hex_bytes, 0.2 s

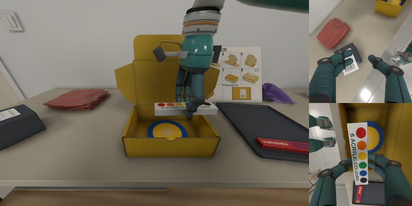R 79 127 225, -1 100 0, -1 0 100, 31, tips 0 -25 145, 12 23 147, -12 23 146. L -436 59 161, 41 77 50, 55 23 -80, 36, tips 0 27 146, 12 -26 146, -12 -25 146. Base. Head 0 28. Camera 1059, 0 47 88, 100 0 0

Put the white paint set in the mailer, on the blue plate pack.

9318A7824800800800DEE800800800800800800800800800800800800800800800B6F800800800800800800800800800800800800800800
